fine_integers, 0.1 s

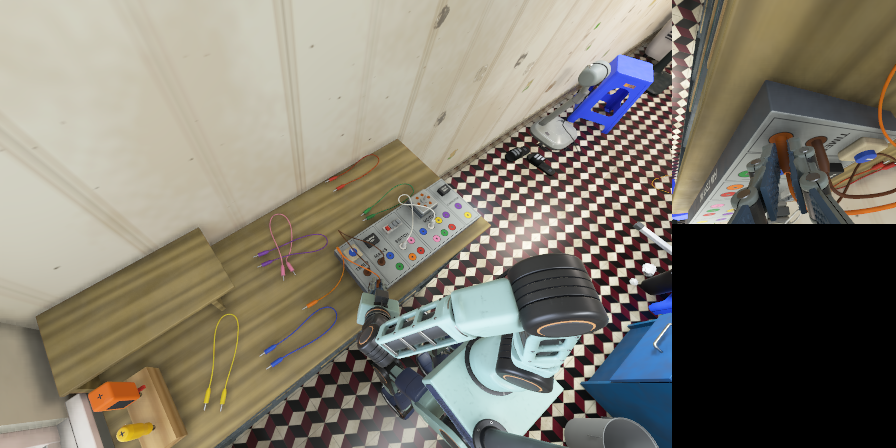R 373 108 65, 46 -53 -71, 76 66 1, 11. Base. Camera 248 396 952, 36 -30 -88, -58 -81 4
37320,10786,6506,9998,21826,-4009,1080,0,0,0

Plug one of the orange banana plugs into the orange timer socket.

37181,10769,6606,9994,21844,-4026,2580,-3,11,1
